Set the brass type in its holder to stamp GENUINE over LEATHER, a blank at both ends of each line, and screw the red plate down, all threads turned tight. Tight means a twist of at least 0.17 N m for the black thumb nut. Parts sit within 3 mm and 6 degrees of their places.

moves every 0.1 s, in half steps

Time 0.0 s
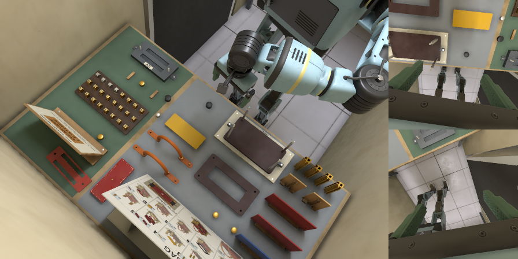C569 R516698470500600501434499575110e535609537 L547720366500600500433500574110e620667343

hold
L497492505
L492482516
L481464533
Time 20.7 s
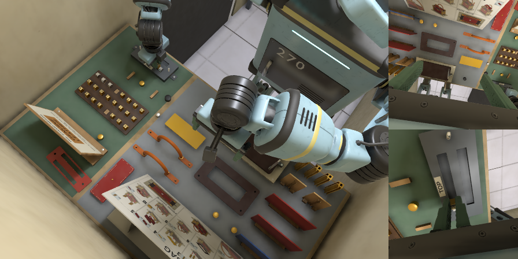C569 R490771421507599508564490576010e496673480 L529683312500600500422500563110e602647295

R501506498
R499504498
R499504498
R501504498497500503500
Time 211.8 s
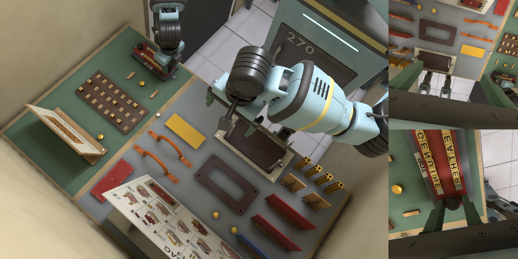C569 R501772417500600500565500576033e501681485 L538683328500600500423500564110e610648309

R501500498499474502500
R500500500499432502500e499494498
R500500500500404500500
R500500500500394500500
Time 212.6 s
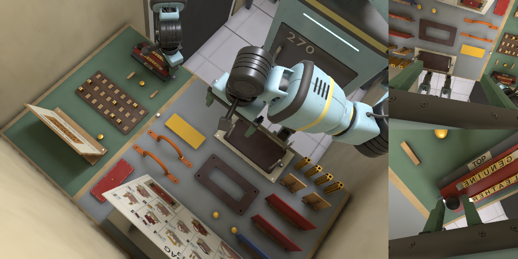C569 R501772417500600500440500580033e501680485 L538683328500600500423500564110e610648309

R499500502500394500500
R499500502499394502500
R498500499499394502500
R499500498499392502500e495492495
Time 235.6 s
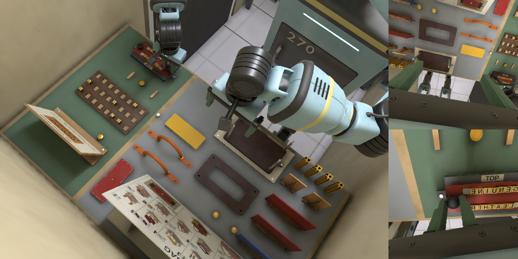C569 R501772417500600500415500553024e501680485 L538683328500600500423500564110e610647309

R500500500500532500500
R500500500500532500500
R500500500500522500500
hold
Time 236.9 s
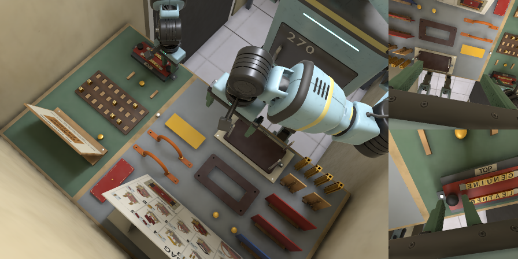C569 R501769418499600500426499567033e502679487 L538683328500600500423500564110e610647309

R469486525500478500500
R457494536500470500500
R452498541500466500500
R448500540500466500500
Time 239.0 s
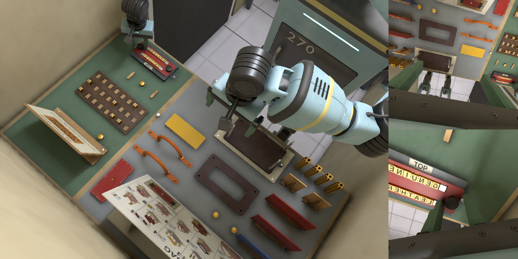C569 R473772442500600500400500506038e507674496 L538683328500600500423500564110e610647309

hold
R500500500500500500462
hold
hold
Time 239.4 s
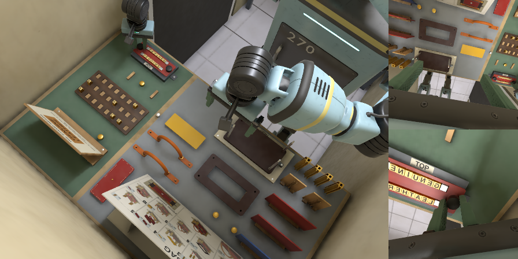C569 R473772441501600500400501506024e507674496 L538683328500600500423500564110e610647309

hold
R496500501499504502500
R496500501500522500500
R496500501500542500500
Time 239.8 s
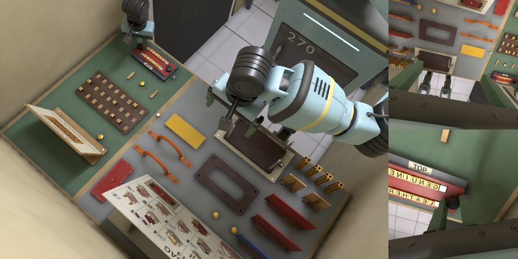C569 R473772441500600500401500517024e507674496 L538683328500600500423500564110e610647309

R496500501500552500500
R496500501500554500500
R496500501500552500500
R496500501500552500500
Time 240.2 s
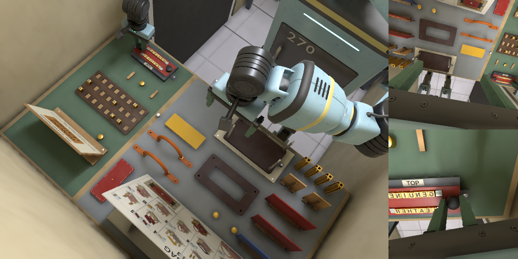C569 R473772441500600500416500553024e508674496 L538683328500600500423500564110e610647309

R496500501501554498500
R496500501501554498500
R496500499500552500500
R496500499500552500500
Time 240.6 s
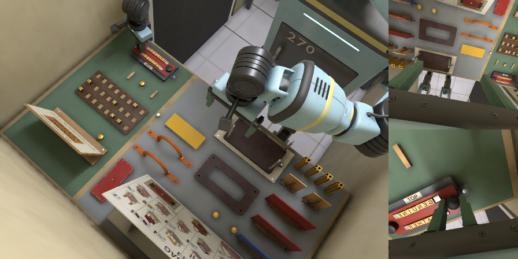C569 R473772442500600500442500582024e507674496 L538683328500600500423500564110e610647309

R496500501500554500500
R496500501500552500500
R496500501500538500500
R496500499498526499500
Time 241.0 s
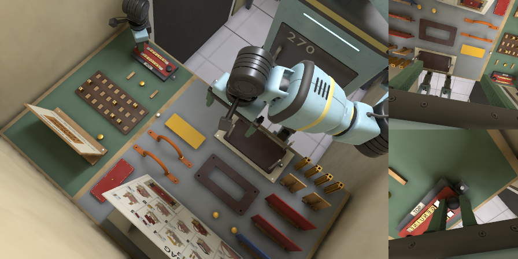C569 R473772442500600501471500596024e507674495 L538683328500600500423500564110e610647309

R496500499498520499500
R496500499500520500500
R496500499500520500500
R496500501500520500500
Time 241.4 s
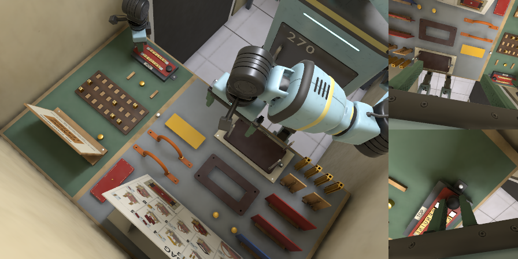C569 R473772442500600501485499599024e507674495 L538683328500600500423500564110e610647309

R496500501500532500500
R496500501500546500500
R496500499500552500500
R496500499500554500500
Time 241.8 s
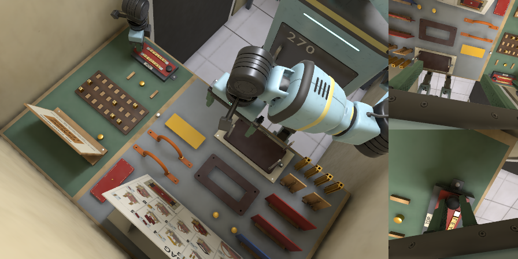C569 R473772442500600501518499598024e507674495 L538683328500600500423500564110e610647309

R496500499500554500500
R496500501500550500500
R496500501500538500500
R496500501500526500500
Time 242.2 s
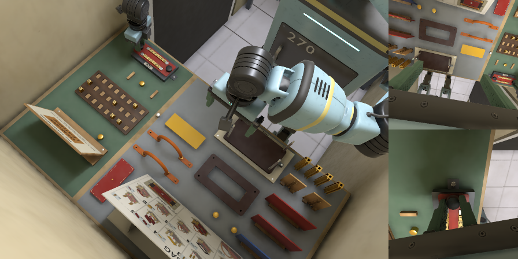C569 R473772442500600500547499588024e507674495 L538683328500600500423500564110e610647309

R496500499500522500500
R496500499500520500500
R496500499500518500500
R496500501500518500500
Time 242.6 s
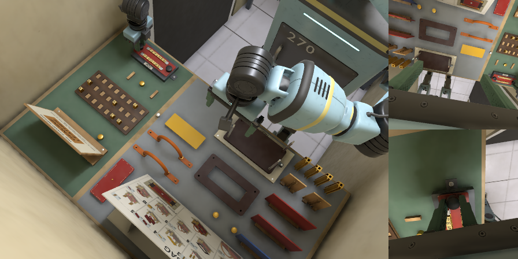C569 R473772442500600500559500581024e507674495 L538683328500600500423500564110e610647309

R496500501500520500500
R496500501500520500500
R496500499500520500500
R496500499500520500500
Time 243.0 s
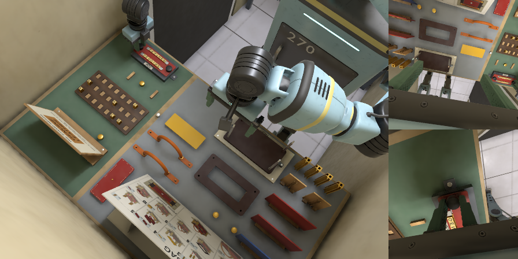C569 R473772442500600500569500572024e507674495 L538683328500600500423500564110e610647309

R496500499500518500500
R496500501500518500500
R496500501500520500500
R496500501500520500500
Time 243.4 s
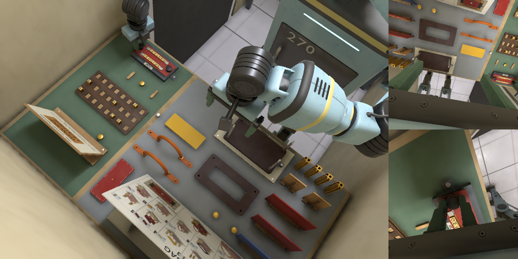C569 R473772442500600500578500563024e507674495 L538683328500600500423500564110e610647309

R496500499500520500500
R496500499500520500500
R496500499500520500500
R496500501500520500500
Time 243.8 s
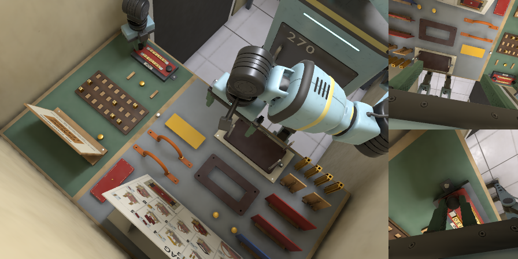C569 R473772442500600500586500552024e507674495 L538683328500600500423500564110e610647309

R496500501500518500500
R500500500500496500500
hold
hold
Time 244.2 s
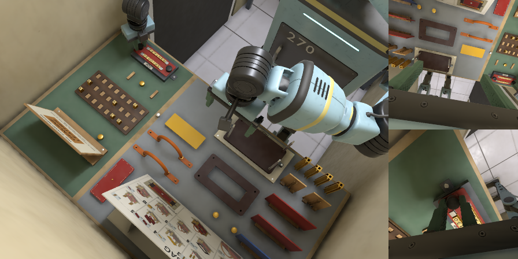C569 R473772442500600500586500551024e507674495 L538683328500600500423500564110e610647309

hold
hold
R498500499500512500500
R498500499500526500500
R498500499500532500500
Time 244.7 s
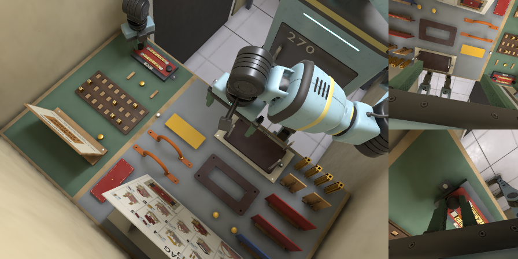C569 R473772442500600500591500541024e507674495 L538683328500600500423500564110e610647309

R498500499500532500500
R498500499500522500500
hold
hold
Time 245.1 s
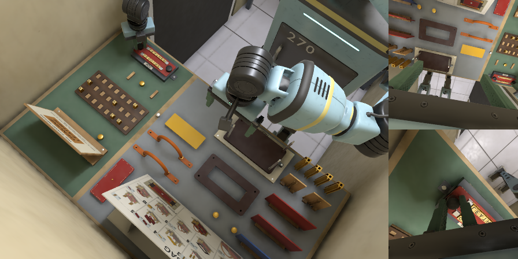C569 R473772442500600500595500530024e507674495 L538683328500600500423500564110e610647309

R498500499500502500510
R498500499500500500509
hold
hold
R502498501
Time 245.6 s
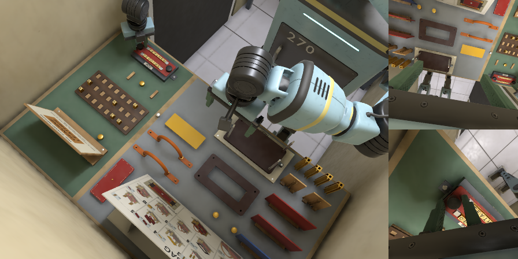C569 R473772441500600500595500530033e507674495 L538683328500600500423500564110e610647309

R502486501
R499472498
R494458490
R491448481500500500537
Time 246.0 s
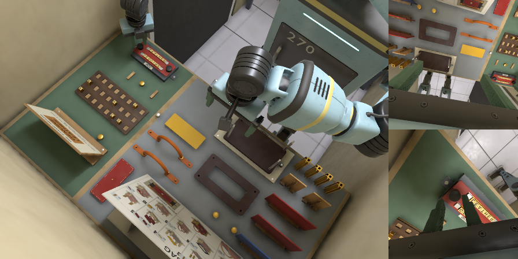C569 R472765440500600500595500530035e508672497 L538683328500600500423500564110e610647309

R487446470
R483444462
R480444459
R480446459
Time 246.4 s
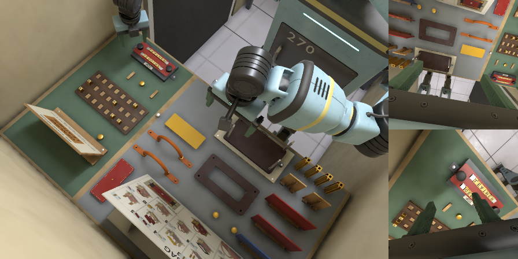C569 R468752432500600500595500530070e507673495 L538683328500600500423500564110e610647309

R484458467
R489472479
R494486490
hold
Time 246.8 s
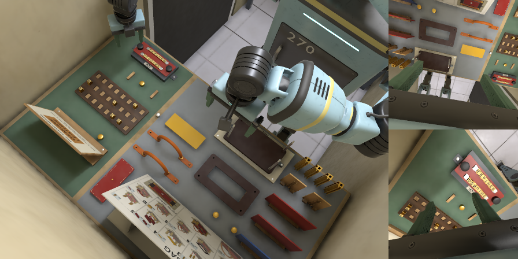C569 R466747427500600500595500530070e505674492 L538683328500600500423500564110e610647309

hold
hold
hold
hold
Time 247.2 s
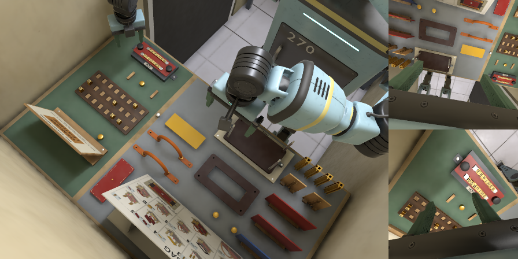C569 R466747428500600500595500530070e505674492 L538683328500600500423500564110e610647309

hold
hold
hold
hold
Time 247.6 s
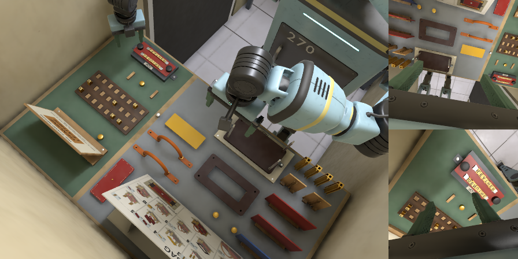C569 R466747428500600500595500530070e505674492 L538683328500600500423500564110e610647309

done
